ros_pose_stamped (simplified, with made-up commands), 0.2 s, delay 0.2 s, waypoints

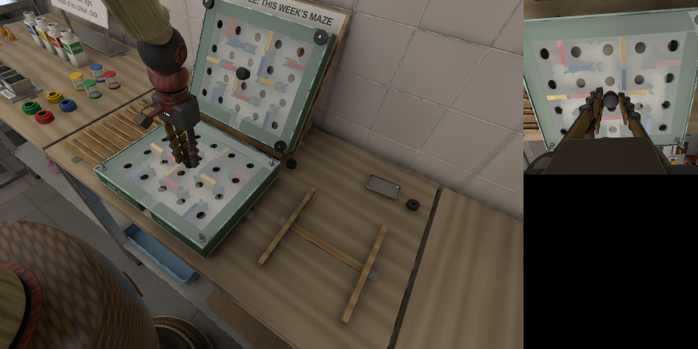R 468 153 952, 1 0 -100, 12 -99 0, 30. Base. Camera 220 -294 1453, 51 41 -76, 67 -74 5
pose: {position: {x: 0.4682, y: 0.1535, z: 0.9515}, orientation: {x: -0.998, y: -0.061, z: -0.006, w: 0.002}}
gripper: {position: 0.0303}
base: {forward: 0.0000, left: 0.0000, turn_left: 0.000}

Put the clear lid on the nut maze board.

pose: {position: {x: 0.4683, y: 0.1535, z: 0.9488}, orientation: {x: -0.998, y: -0.061, z: -0.002, w: 0.001}}
gripper: {position: 0.0009}
base: {forward: -0.0003, left: 0.0006, turn_left: 0.000}
